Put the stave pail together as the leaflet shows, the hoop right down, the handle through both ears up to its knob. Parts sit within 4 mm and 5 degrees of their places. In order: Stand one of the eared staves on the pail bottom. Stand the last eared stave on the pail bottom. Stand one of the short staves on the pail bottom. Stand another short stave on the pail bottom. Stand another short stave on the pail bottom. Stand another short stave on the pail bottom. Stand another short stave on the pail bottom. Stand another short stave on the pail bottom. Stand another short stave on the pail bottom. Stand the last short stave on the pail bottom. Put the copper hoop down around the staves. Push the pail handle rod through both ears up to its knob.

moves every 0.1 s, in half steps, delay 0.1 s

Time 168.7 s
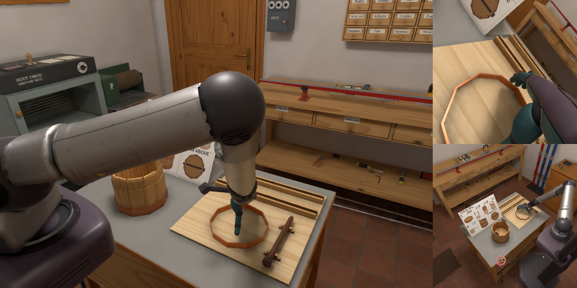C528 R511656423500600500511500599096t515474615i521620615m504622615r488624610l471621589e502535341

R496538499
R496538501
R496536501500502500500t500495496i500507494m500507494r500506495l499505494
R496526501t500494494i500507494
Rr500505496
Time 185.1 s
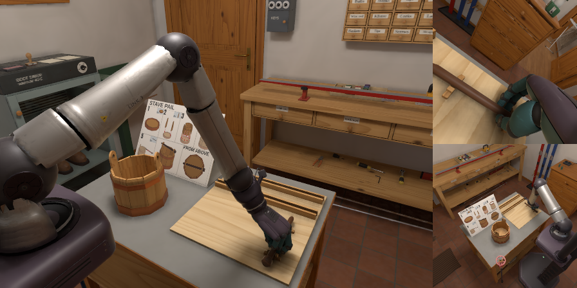C528 R536660397500600500585500447010t515535624i523560625m506560625r490541558l479540553e477528399

Rr499501498l500501499
R498498499
hold
Rr500502499l500501499
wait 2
R495474503500496500500
R488448511500488500500
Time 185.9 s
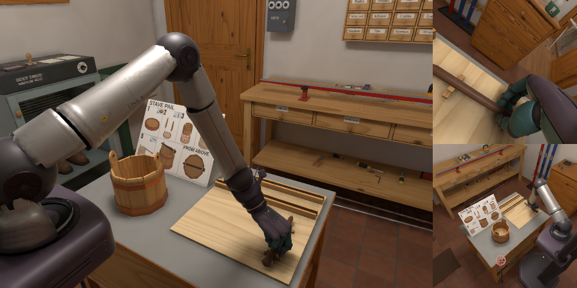C528 R536660397500600500585500447010t515535624i523560625m506560625r490543556l478542551e477528399

R473420536500470500500
R453406559500448500500
R439406578501430498500
R432412586500420500500
R429426583500416500500
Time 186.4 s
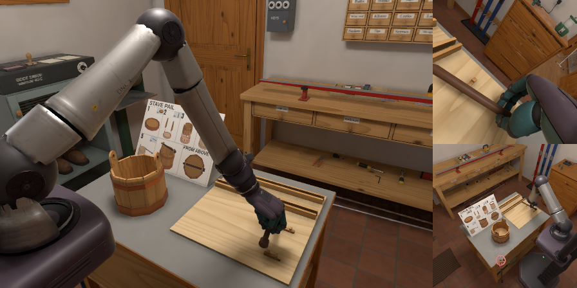C528 R531646405500600500595500468010t515535624i523560625m506560625r490543556l478542551e468515398

R430436581499414502500
R430446579501412502500
R434452580501410502500
R433456582502410501500
R435460583502410501500
